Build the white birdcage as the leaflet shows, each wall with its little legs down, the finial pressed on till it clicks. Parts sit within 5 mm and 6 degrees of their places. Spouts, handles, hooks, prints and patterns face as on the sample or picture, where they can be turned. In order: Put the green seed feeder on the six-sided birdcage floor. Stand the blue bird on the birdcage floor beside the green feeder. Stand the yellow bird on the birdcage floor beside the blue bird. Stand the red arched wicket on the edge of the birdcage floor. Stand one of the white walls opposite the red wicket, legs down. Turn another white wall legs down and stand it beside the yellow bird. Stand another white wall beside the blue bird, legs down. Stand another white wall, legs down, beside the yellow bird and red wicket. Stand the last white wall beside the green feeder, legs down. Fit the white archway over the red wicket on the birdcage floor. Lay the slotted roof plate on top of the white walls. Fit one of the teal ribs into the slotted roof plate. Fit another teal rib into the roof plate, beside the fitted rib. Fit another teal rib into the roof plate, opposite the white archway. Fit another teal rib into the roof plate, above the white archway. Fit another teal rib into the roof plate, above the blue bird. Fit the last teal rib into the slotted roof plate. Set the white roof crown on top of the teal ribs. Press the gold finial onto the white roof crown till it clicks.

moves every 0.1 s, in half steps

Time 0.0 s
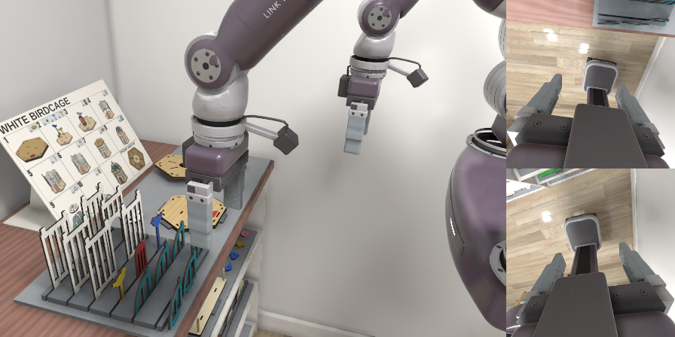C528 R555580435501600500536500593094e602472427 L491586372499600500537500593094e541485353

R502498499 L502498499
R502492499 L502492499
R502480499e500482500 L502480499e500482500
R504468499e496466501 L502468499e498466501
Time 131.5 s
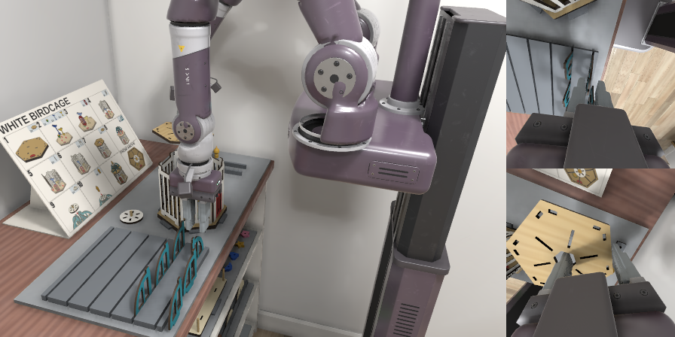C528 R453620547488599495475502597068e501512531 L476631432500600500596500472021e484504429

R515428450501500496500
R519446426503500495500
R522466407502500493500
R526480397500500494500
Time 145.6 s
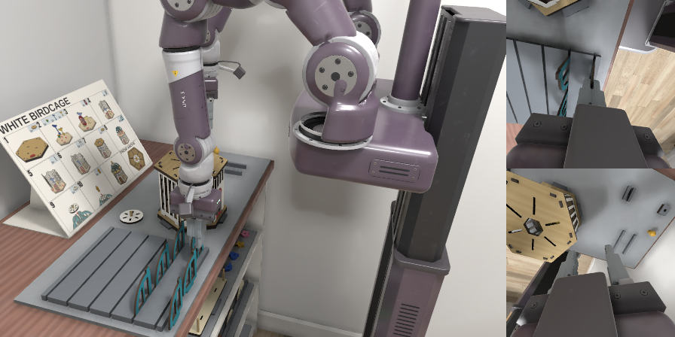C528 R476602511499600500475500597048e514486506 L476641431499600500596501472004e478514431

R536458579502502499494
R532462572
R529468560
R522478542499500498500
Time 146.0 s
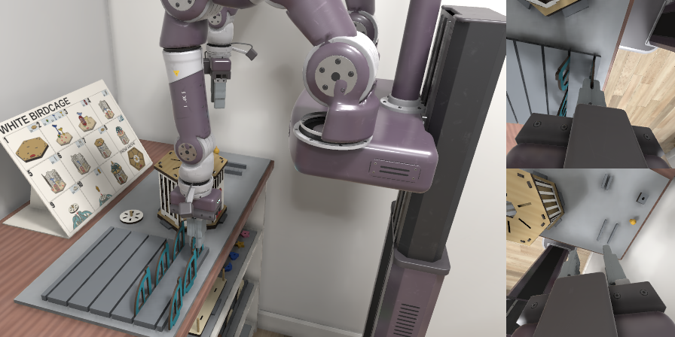C528 R483594526499600500476500597042e522480514 L476641431499600500596501472004e478514431

R513486525
R506492513
R503496503502500499497
hold
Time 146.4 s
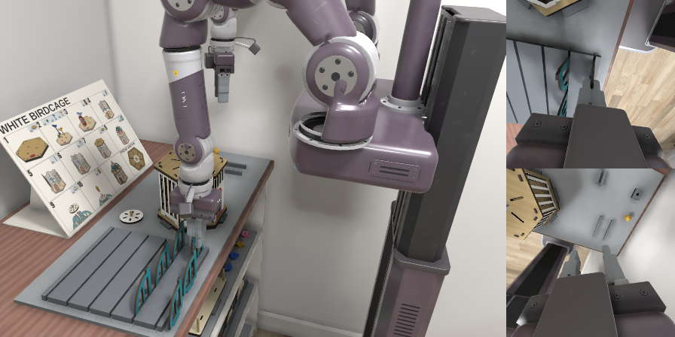C528 R484592530500600500475500597039e524479515 L476641431499600500596501472004e478514431

hold
hold
hold
L502488499
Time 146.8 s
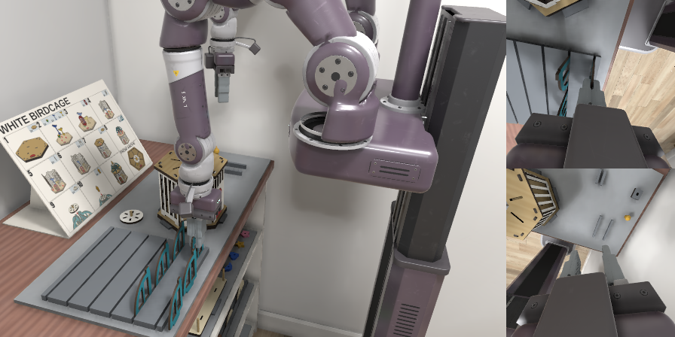C528 R484592530500600500476500597039e524479515 L476641431499600500596501472004e478514431

L502472499
L500448500
R504498499 L502428499
L502416499
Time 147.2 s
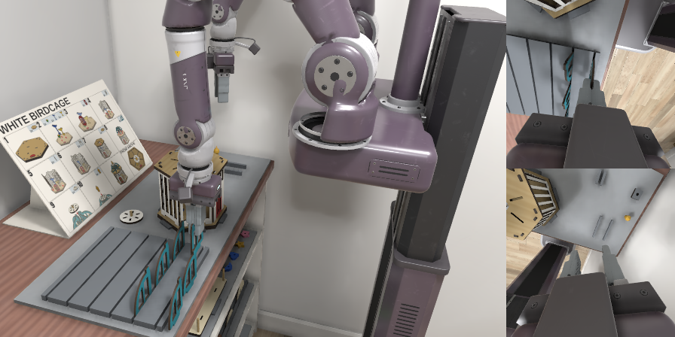C528 R484592530500600500476500597039e524479515 L476631431499600501596501472004e482504429

L502410499
L500410500
L501412504
L499414519499496498500
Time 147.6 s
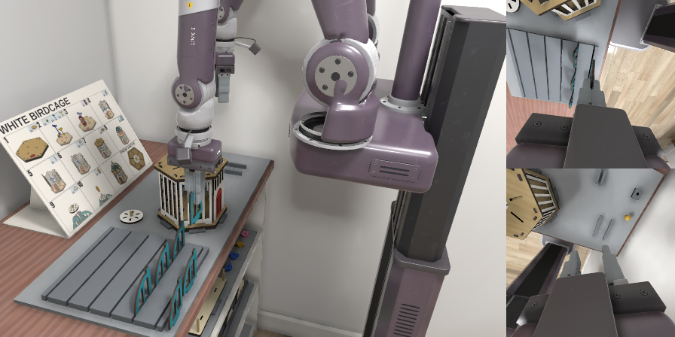C528 R484592530500600500476500597039e524479515 L476611432498600501596502472004e492487426

L496422537499490498500
L489440565499484498500
L485460589499478498500
L485478602501474498500
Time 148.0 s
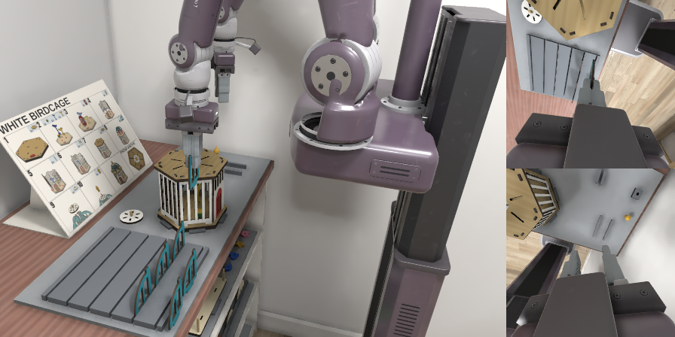C528 R484592530500600500476500597039e524479515 L473598445499600499599501484004e501479430

L484488606502472499500
L482490609502472499500
L484492608502472499500
L486492606502472499500
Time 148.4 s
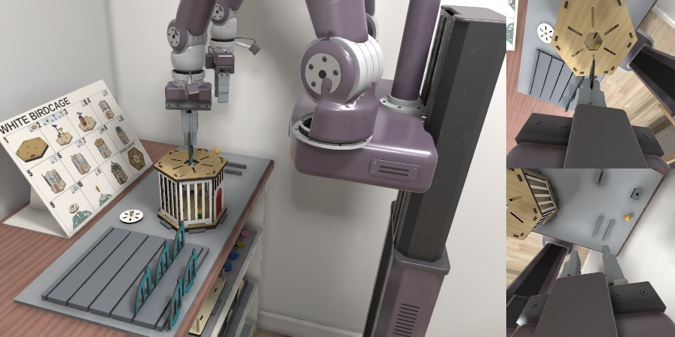C528 R484592530500600500476500597039e524479515 L469596468500600499600500505004e500482442

L485492604502472501500
L486500591502476501500
L489508572502482499500
L495516541502488499500
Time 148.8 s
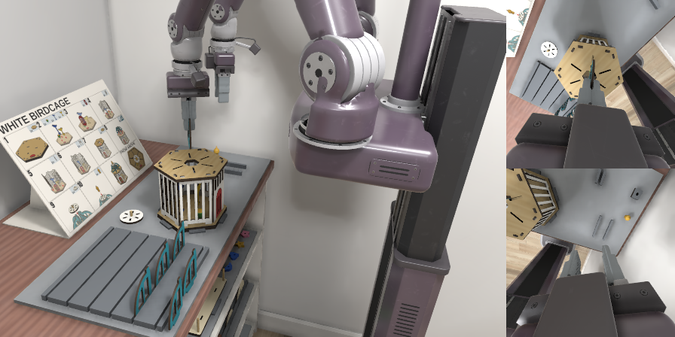C528 R484592530500600500476500597039e524479515 L466596487500600499597500522004e498489452

L502522514
L502520501
L501516498
L501508498
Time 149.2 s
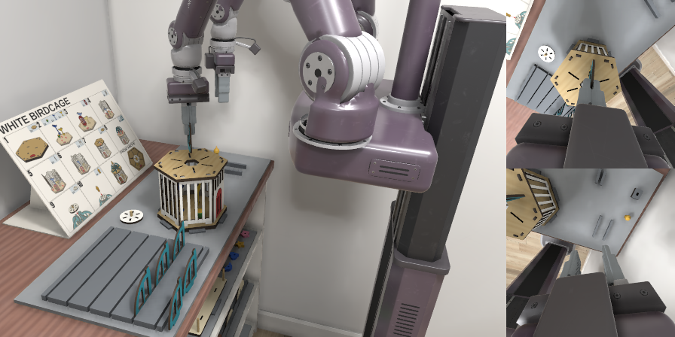C528 R484592530500600500476500597039e524479515 L465601489500600500597500524004e497493455

hold
hold
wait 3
L503498497
hold
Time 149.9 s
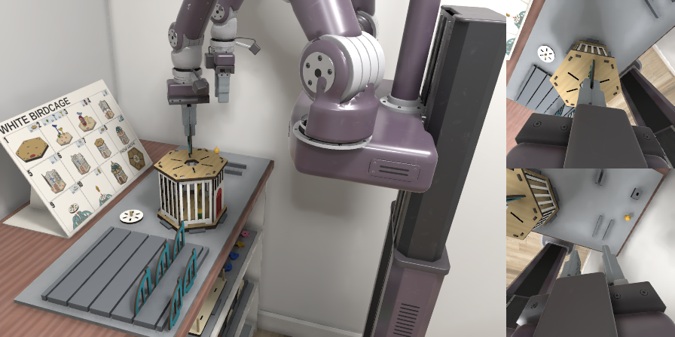C528 R484592530500600500476500597039e524479515 L466601489500600500597500525004e497493455

hold
hold
L501502496502500501500
L500506494
L499508496
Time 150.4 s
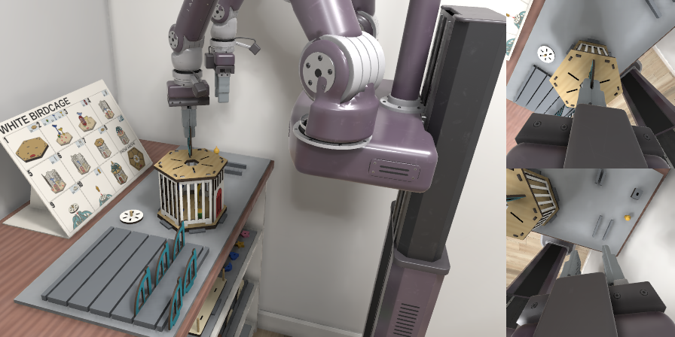C528 R484592530500600500476500597039e524479515 L465602489500600501597500524004e497493455

L499508496
L501506498501500502500
L503504497
L501504498
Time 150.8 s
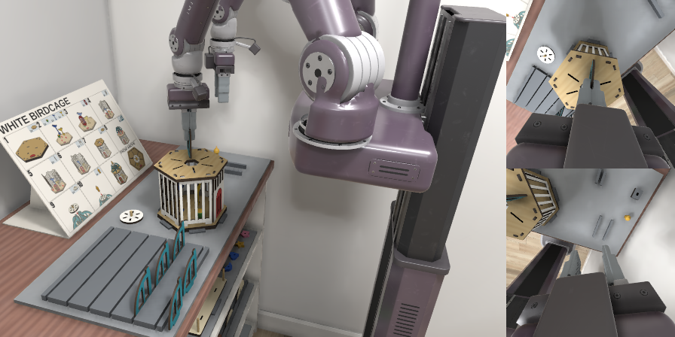C528 R484592530500600500476500597039e524479515 L465603489499600501597501524004e496494455

L501506498
hold
hold
hold
hold
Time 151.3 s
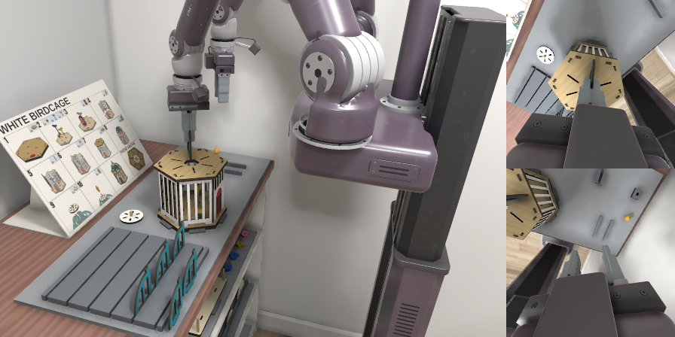C528 R484592530500600500476500597039e524479515 L465604489499600501597501525004e496494455

L501502498
L501508498
L501510498
L501510498
